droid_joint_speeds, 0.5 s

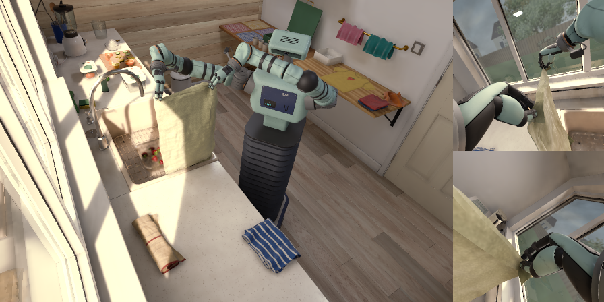R joints 80 83 -38 73 126 -72 -3, 575 -394 1391, 47 11 -87, 73 51 46, 0, tips 14 37 103, 19 47 105, 3 44 104. L joints 131 16 -66 79 100 -91 132, 382 -246 1390, 16 -49 -86, -98 4 -20, 0, tips 14 -37 103, 17 -49 106, 4 -44 104. Torso joints 336. Base. Camera 1442 237 2063, -70 -26 -67, -39 92 6

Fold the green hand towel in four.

[0.11, -0.17, -0.05, -0.07, -0.02, -0.07, 0.08, 1.00, 0.000, 0.000, 0.000, 0.000, 0.000, 0.000, 0.000, 0.000, 0.000, 0.08, 0.07, -0.11, 0.03, 0.17, -0.25, 0.01, 1.00, 0.000, 0.000, 0.000, 0.000, 0.000, 0.000, 0.000, 0.000, 0.000, 0.000, 0.000, 0.000, 0.000]
